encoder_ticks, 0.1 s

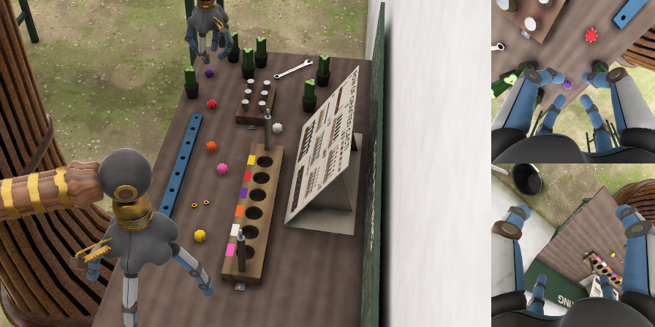R joints 86 94 -82 104 96 -97 -72, 557 -594 380, 0 0 -100, 0 100 0, 195, tips 0 -110 179, 109 0 179, 0 109 179, -109 0 179. L joints 94 84 -108 130 -107 80 -58, 433 463 148, 0 0 -100, -11 -99 0, 53, tips 0 37 179, 36 0 179, 0 -36 179, -36 0 179. Torso joints 416. Base. Camera 858 -1196 1328, -13 69 -71, 99 17 -2
3026,3119,1116,3226,3140,947,1232,195,0,-110,179,109,0,179,0,109,179,-109,0,179,3117,3003,815,3532,830,2959,1394,53,0,37,179,36,0,179,0,-36,179,-36,0,179,416,0,0,2048

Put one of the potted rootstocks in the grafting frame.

3026,3118,1116,3226,3140,947,1232,195,0,-110,179,109,0,179,0,109,179,-109,0,179,3118,3003,813,3539,828,2960,1397,54,0,37,179,37,0,179,0,-37,179,-37,0,179,416,0,0,2048
